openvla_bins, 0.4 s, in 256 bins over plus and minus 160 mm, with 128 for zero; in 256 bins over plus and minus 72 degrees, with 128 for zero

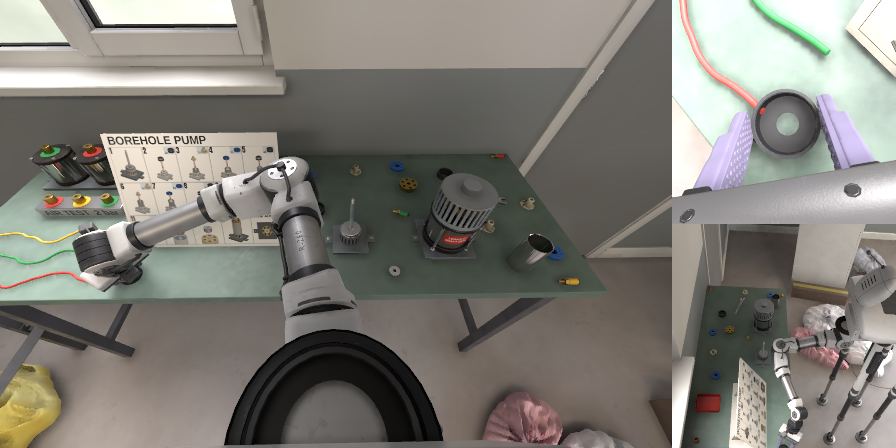R -533 120 641, -48 31 82, 49 -68 55, 51. Base. Camera 596, 0 -63 -77

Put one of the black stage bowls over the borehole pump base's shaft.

137 121 113 128 128 128 95 128 128 128
